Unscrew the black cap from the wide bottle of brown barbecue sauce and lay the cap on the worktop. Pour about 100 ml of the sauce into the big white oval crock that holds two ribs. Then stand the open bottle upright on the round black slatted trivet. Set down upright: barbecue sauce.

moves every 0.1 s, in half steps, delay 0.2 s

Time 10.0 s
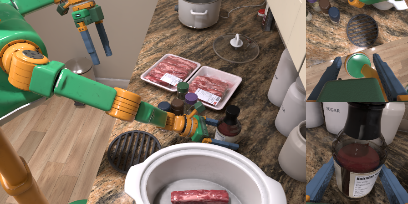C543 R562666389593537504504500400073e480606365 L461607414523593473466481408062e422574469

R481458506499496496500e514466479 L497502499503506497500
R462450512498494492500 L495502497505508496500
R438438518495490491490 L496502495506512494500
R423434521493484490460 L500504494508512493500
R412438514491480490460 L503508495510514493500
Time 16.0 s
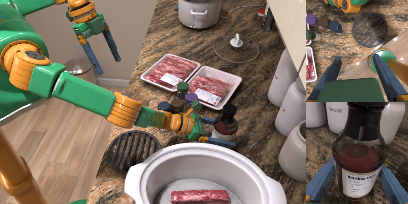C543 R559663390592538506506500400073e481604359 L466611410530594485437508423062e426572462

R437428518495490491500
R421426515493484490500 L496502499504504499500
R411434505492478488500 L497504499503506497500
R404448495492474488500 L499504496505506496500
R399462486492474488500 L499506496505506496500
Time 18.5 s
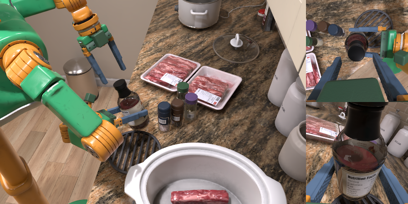C543 R486651409578520559562470427073e470613344 L469618408532594489431516430062e427574460

hold
L498508501500500500492
L502518499
L506528500
L508532499
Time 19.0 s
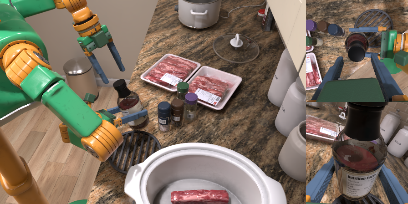C543 R485651409578520559562470427073e470613344 L469620408532594489431516430054e427575460

L506528498
L501520497
L497510499
hold
hold
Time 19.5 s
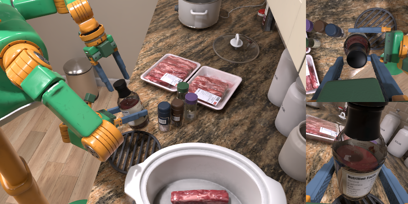C543 R486651409578520559562470427073e470613344 L472626408532594489431516430054e428578459

L496500501500500500460
L496500501500500500460
L496500501499500498460
L496500499499500498490
L496498499500498500490
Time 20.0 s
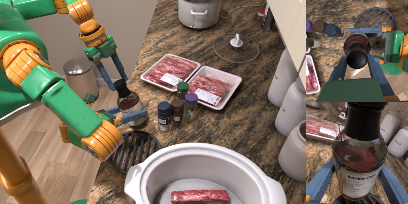C543 R486651409578520559562470427073e470613344 L472626408532594489431516430039e428578459

L496498499494484502490
L496498501487466504500
L496498501478442505500
L496498501473424507500
L496498501470408510500
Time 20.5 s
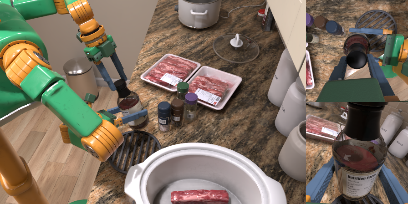C543 R485651409577521560564470429073e470613344 L471626408532594489447508416039e428579459

R496498499502504499500 L496498501466398511500e503516495
R496498499502502499500 L496500501464394512500
L496498501463392510500
L497498503463392510500
L495498504464394512500
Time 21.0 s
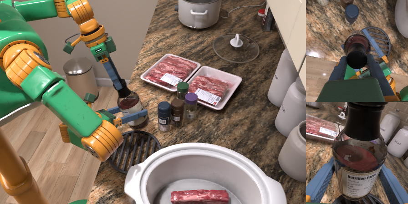C543 R486651409579520558561470427073e469614345 L471626408532594489535477409039e428582458

L495498504466394511500
L495498504466392511500
L497498503466392511500e500496500
L495498504466394511500
L495498504466392511500
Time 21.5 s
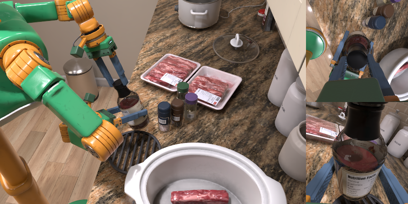C543 R485651409579520558561470427073e469614345 L471626408532594488594467488039e428584458

L495498504466392511500e501488502
L495498504466392513500
L495498504466394513500
L492498502466394513500e501494497
L492498502466392513500
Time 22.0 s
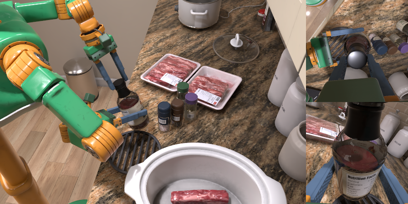C543 R485651409579519558562470427073e469614345 L472625408532594487561490579039e428584458

L492498502466392513500
L492500502466394513500e501494497
L492500502466394513500e501494497
L492498502464394514500e501496497
L492498502464392514500e501494497
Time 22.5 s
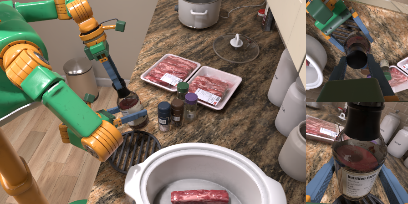C543 R485651409579519559562470427073e469614345 L472625408533594488469523592039e428584458

L494498502466396513500e502502493
L492498502468406512500
L494500500472420511500
L494500500478436509500
L494498500485450505500
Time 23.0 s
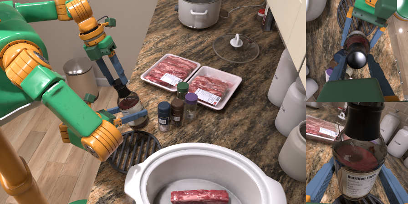C543 R485651409579519558561470427073e469614345 L471625408533594489409534524039e428585458

L494496502490472503500
L492492501e499488504
hold
L494496502
hold
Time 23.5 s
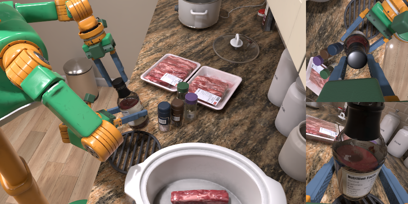C543 R485651409579519559562470427073e469614345 L471624408532594489405532500039e428584458

hold
hold
hold
L494500500
L493500498
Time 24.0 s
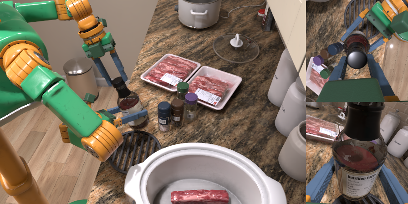C543 R485651409579519558562470427073e469614345 L471624408532594489405532500039e428584458

hold
hold
hold
L492490502
R497496499 L488480502e500480506
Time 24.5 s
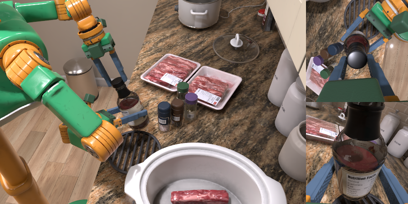C543 R485651409579519559562470427073e469614345 L471624408532594489405533500039e428584458

R500492487504500505500 L488476502e499474503
R505486471507498508500 L489482504e499480503
R515478449511496513500 L494504506e499498504
R525470433517494520500 L499532509501500502500e499512509
R535458426520494523500 L503566516502500506500e495532510
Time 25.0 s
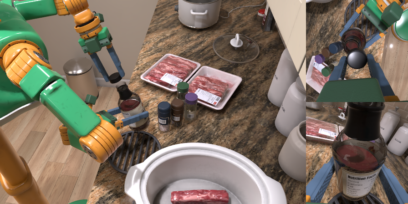C543 R487649403576522561565478427073e470606337 L469621409532594489405532500039e428580459

R542446428521496527500 L505590523503500510500
R544430433520498529500 L503604530504500511500e492560502
R539420439520500529500 L503612535504498513500
R534420435520506529500 L501616535506498513500
R534430428522512529500 L501616535509498514500
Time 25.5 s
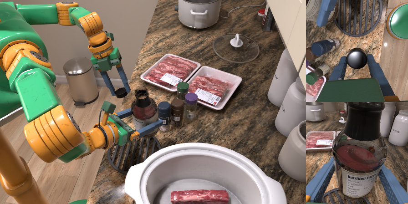C543 R498634385565529570570511430072e454572318 L472645415523597491403523501039e426593461

R536456421522518529500 L500612534509500514500
R538482423521518525500 L502604531508500512500
R530498438516516518500 L500584521506500506500
R520504458512512511500 L499562511505498503500
R506502479 L496540506
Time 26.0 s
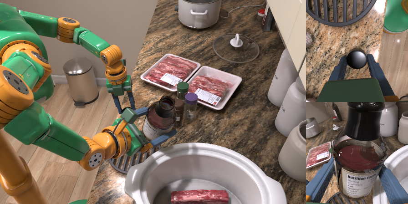C543 R507625366566534567555539426072e446559320 L473673422511599497401511502039e425604454

R496498493503502501500 L495522504500500500500
L495510504
hold
hold
hold
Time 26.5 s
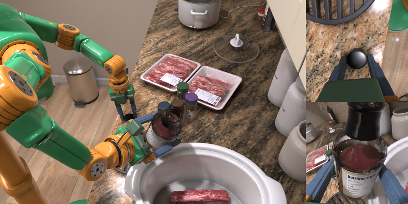C543 R508625363567534566552542426072e447559320 L473678422511599498401511502039e424606451

R497496503
hold
hold
hold
hold
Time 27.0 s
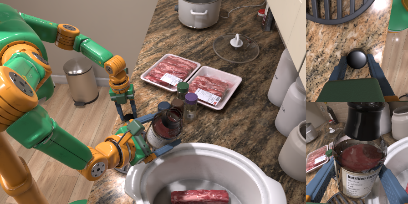C543 R509625363567534566552542426072e447559320 L473678423510599498401510501039e424606451

hold
hold
L496500501
hold
hold
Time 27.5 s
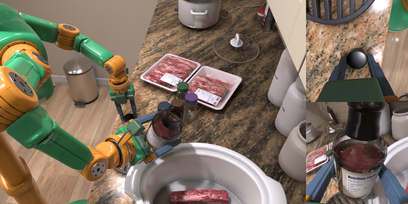C543 R509625363567534566552542426072e447559320 L473678423510599498401510501039e424606451

hold
L496498501
hold
hold
hold
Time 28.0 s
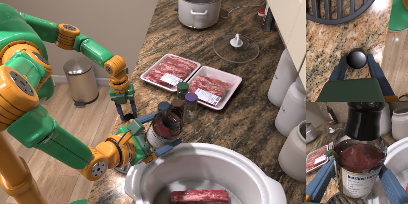C543 R509625364567534566552542426072e447559320 L473678423510599498401510502039e424606451

R494496502506500504500 L494498500500500500515
R494496502514500510500
R492496502524500517500
R494494502533500523500 L496498501500500500508
R495494504538500528500 L494488502499500498500
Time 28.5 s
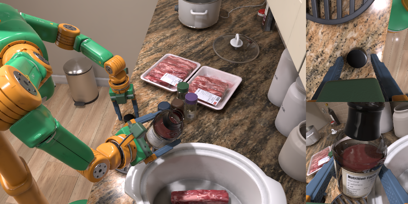C543 R509625364564532570549553431072e449560320 L473678423510599498401510502054e424606451

R493494504541500529500 L492472502
R493492504543502530500 L487448506499500496500
R493492504543502530500 L482428510498500492500
R493492504543500530500 L475416521497500484500
R492492502541500531500 L467410529496500476500
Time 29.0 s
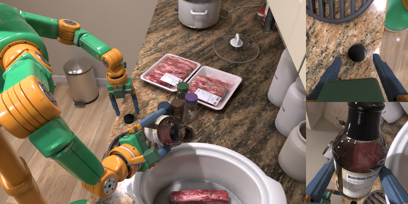C543 R508624365557519580529586459072e455565320 L471668424514599498401514501062e424602459

R494492502541500531500 L465408534495500470500
R494492502541502529500 L464410537495500470500
R496492501540502527500 L467416534495500472500
R496492501538500526500 L469426529496500476500
R496492501528500521500 L475444521499500484500
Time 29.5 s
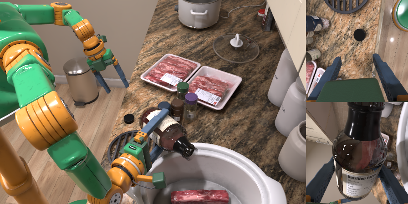C543 R508623365555502584503600496072e459574321 L463644432539592493408539500062e412595479

R498492501517500513500 L483462514501500489500
R498494501508500506500 L490480507
hold
R496496501502500499500
hold
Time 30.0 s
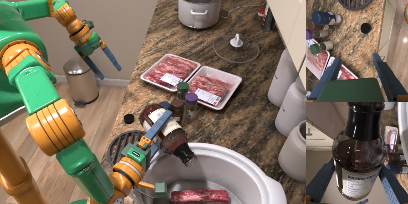C543 R508622365555495584492599511072e461577321 L460636435547588492412547500062e407592484

hold
hold
hold
R494496500
hold
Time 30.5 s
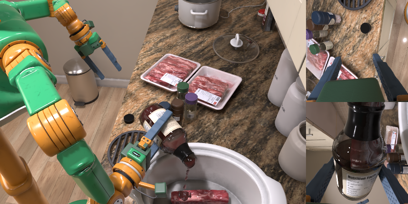C543 R508622365554494584492599512072e461577321 L460636435546588492411547500062e407592484

hold
R496496501
hold
hold
hold
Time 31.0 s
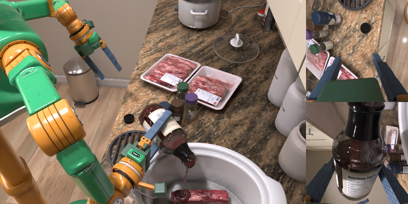C543 R508622365554494584492599512072e461577321 L460636435546588492411547500062e407592484

hold
hold
hold
hold
hold
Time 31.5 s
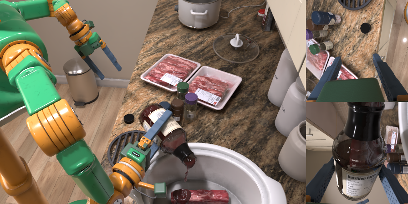C543 R508622365554494584492599512072e461577321 L460636435546588492411547500062e407592484

hold
hold
hold
hold
hold
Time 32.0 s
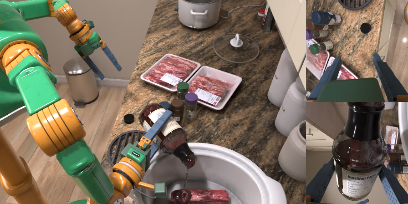C543 R508622365554494584492599512072e461577321 L460636435546588492411547500062e407592484

hold
hold
hold
hold
hold
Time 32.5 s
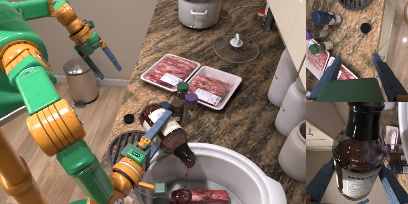C543 R508622365554494584492599512072e461577321 L460636435546588492411547500062e407592484

hold
hold
hold
hold
R496494501503500503500
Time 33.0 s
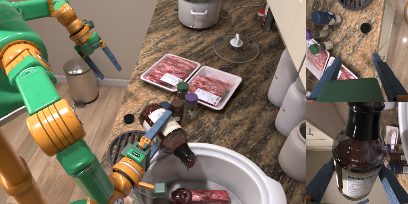C543 R508622365554494584492599512072e461577321 L460636435546588492411547500062e407592484

R496492501506500504500
R494490502508500506500
R494492502508500504500
R496494499505500503500
hold
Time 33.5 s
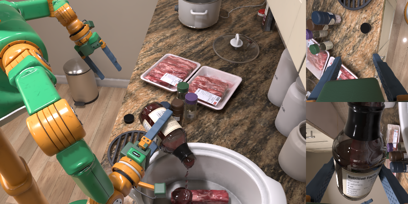C543 R508621365555492583488598517072e461577321 L460636435546588492411547500062e407592484

R496496501
hold
hold
hold
hold
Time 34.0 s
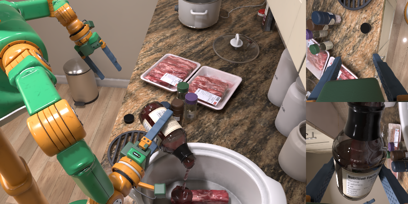C543 R508620365555492583487598518072e461577321 L460636435546588492411547500062e407592484

hold
hold
hold
hold
hold
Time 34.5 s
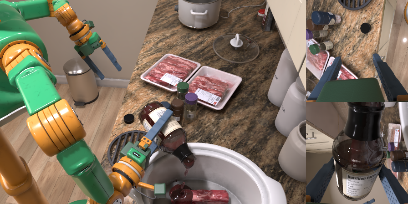C543 R508620365555492583487598518072e461577321 L460636435546588492411547500062e407592484

hold
hold
hold
hold
hold
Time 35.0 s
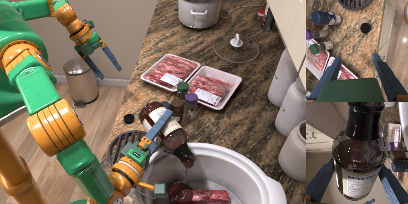C543 R508620365555492583487598518072e461577321 L460636435546588492411547500062e407592484

hold
hold
hold
hold
hold
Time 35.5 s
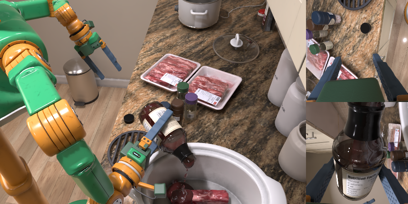C543 R508620365555492583487598518072e461577321 L460636435546588492411547500062e407592484

hold
hold
R496496501502500499500
R496494501503500501500
R496494501503500503500
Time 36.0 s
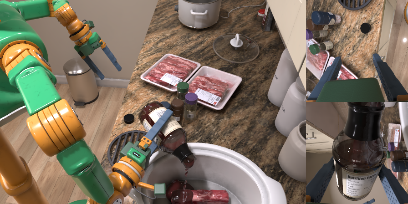C543 R508620365555491583487597518072e461577321 L460636435546588492411547500062e407592484

hold
R496496499502500499500
hold
hold
hold
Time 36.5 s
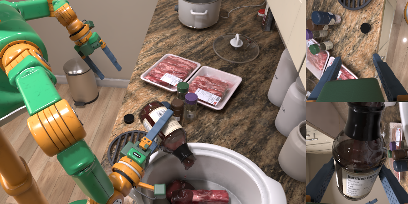C543 R508620365555491583486597520072e461577321 L460636435546588492411547500062e407592484

hold
hold
hold
hold
hold
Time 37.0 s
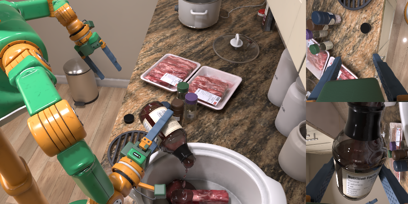C543 R508620365555491583486597520072e461577321 L460636435546588492411547500062e407592484

hold
hold
hold
hold
hold
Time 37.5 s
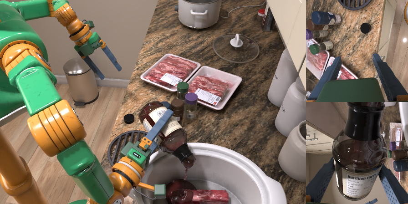C543 R508620365555491583486597520072e461577321 L460636435546588492411547500062e407592484

hold
hold
hold
hold
R494502502492500494500
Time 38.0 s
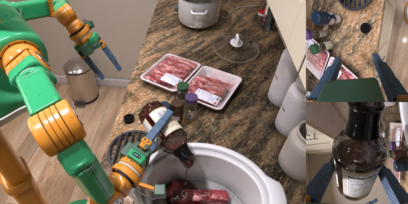C543 R508620365555491583486597520072e461577321 L460636435546588492411547500062e407592484

R494506502484500488500
R496508501475500481500
R496508501467500475500
R496508501459500471500
R496504501454500469500e481472493
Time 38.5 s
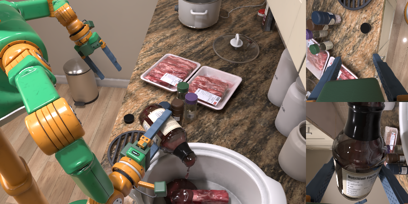C543 R508622365554499584499600503072e460575321 L460636435546588492411547500062e407592484

R496502501454500467500
R496500499454500467500
R496502499454500467500
R497502497455500466500
R497500497455500466500
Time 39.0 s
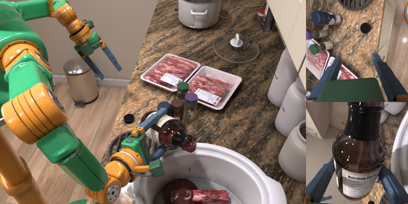C543 R508624365557518580527588461072e455566320 L460636435546588492411547500062e407592484

R497500497454500467500
R497500499454500467500
R495498504455498466500
R476496524460492467500e471490495
R457498548465484469500e470498491
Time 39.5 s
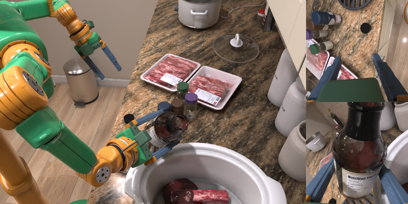C543 R508625364565532569549552430072e449559320 L460636435546588492411547500062e407592484

R439516566472478473500
R431540573478474478500
R433564566479478481500
R440580555480484483500
R443588550482488483500
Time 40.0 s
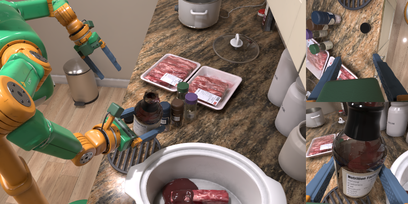C543 R495633379562535571569519430072e448566317 L460636435546588492412547500062e407592484

R445588543482490485500
R457582531484494490500
R470572518490496495500e543574541
R482552510495498497500e516552524
R490532501e504530511
